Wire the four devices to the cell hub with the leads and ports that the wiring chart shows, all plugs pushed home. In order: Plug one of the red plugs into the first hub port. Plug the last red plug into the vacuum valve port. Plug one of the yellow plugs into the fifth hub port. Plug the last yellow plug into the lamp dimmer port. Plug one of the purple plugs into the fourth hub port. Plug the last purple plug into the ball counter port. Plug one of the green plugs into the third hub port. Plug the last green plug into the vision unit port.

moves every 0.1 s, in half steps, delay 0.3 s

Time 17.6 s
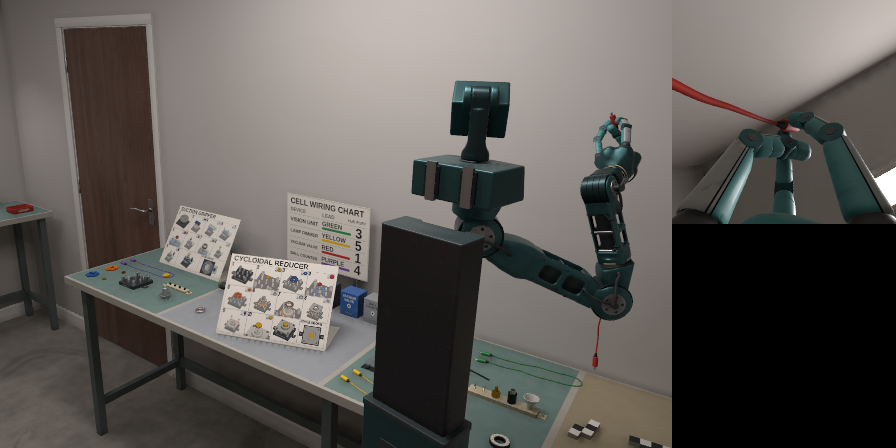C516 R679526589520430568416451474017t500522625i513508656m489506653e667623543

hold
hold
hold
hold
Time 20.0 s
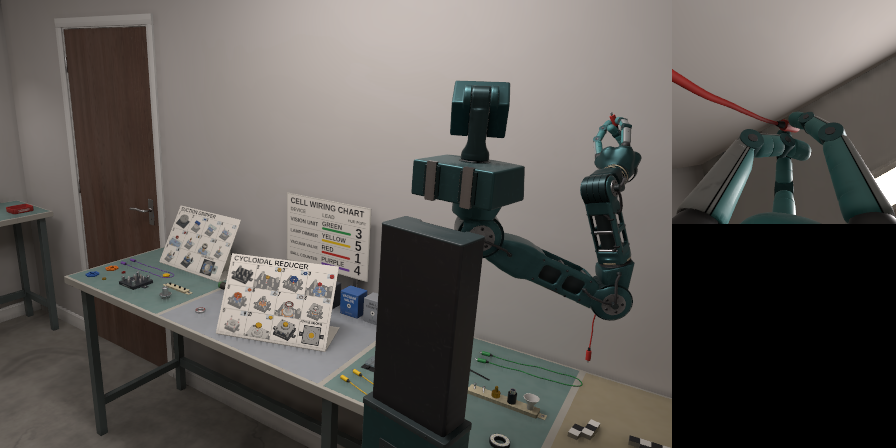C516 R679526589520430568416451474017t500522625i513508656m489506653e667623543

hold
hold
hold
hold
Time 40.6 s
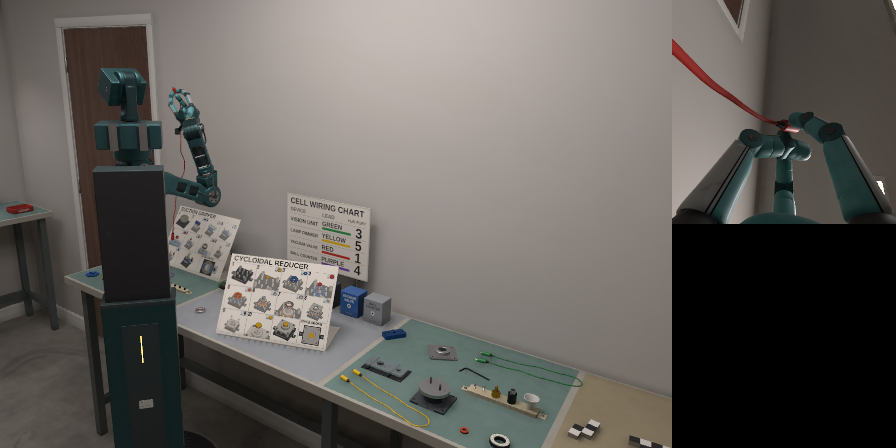C516 R340527809450430551481451415017t500522625i513508656m489506653e374623776

hold
hold
hold
hold
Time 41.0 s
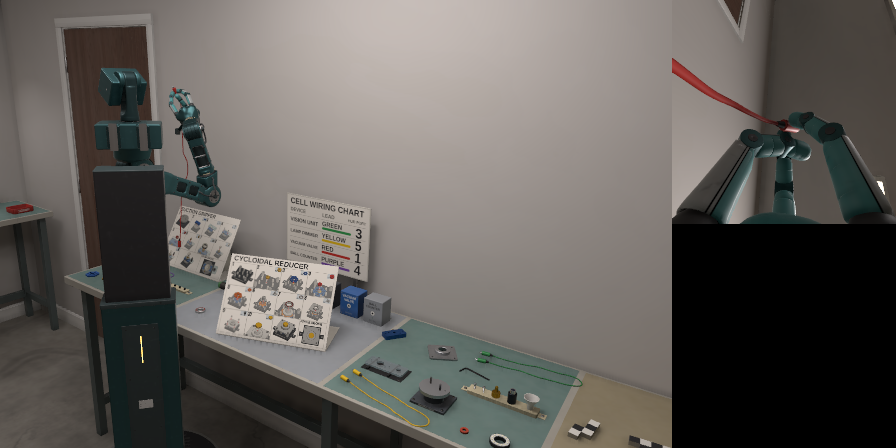C516 R340526809450430551481451415017t500522625i513508656m489506653e374623776

hold
hold
hold
hold
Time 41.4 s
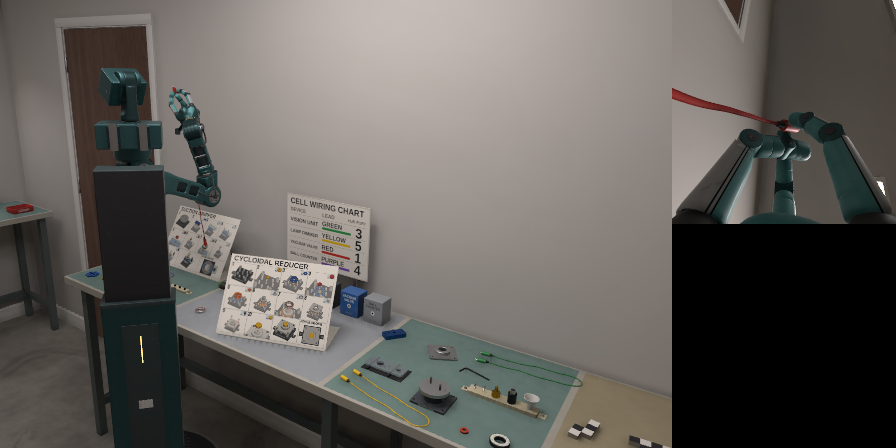C516 R340526809450430551481451415017t500522625i513508656m489506653e374623776

hold
hold
hold
hold
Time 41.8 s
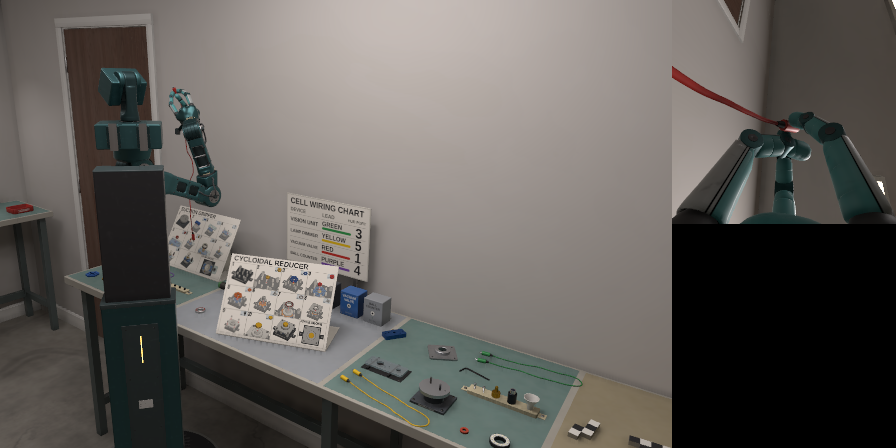C516 R340526809450430551481451415017t500522625i513508656m489506653e374623776

hold
hold
hold
hold
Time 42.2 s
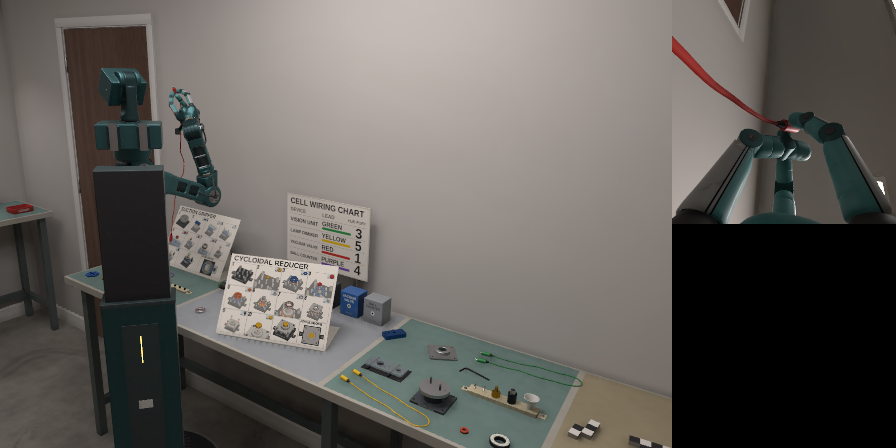C516 R340526809450430551481451415017t500522625i513508656m489506653e374623776

hold
hold
hold
hold
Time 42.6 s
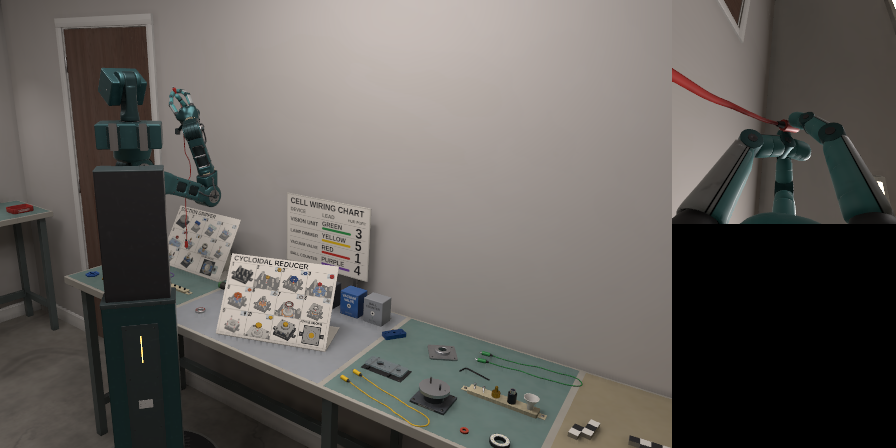C516 R340526809450430551481451415017t500522625i513508656m489506653e374623776

hold
hold
hold
hold
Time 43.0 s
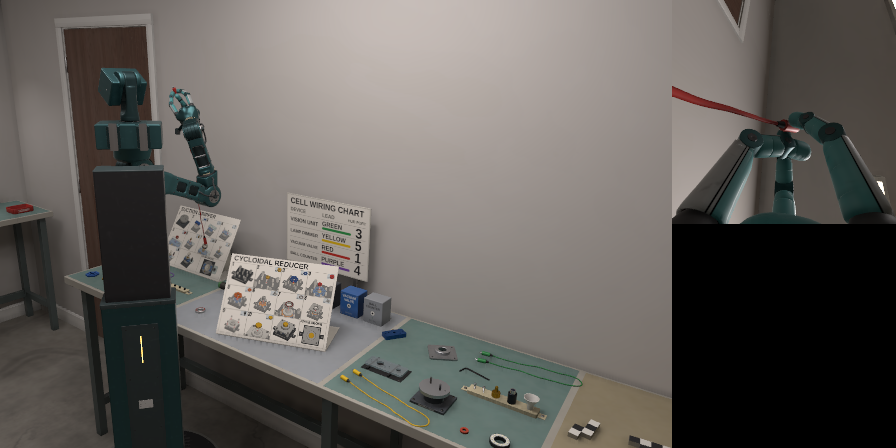C516 R340526809450430551481451415017t500522625i513508656m489506653e374623776

hold
hold
hold
hold
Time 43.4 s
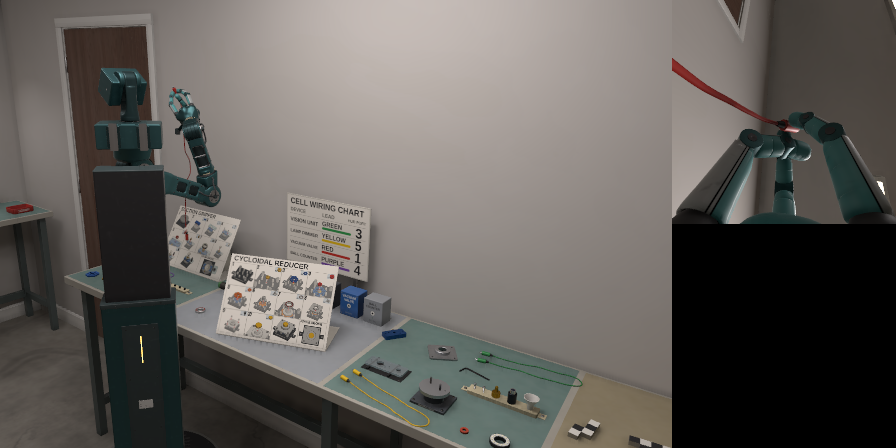C516 R340526809450430551481451415017t500522625i513508656m489506653e374623776

hold
hold
hold
hold
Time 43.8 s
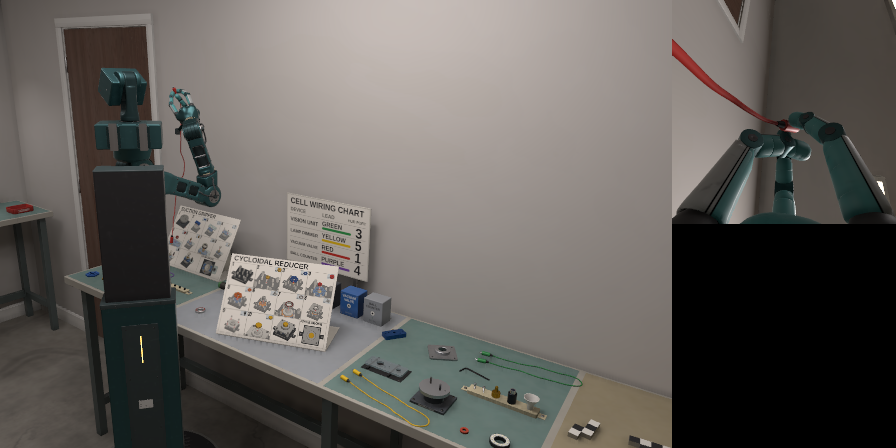C516 R340526809450430551481451415017t500522625i513508656m489506653e374623776

hold
hold
hold
hold
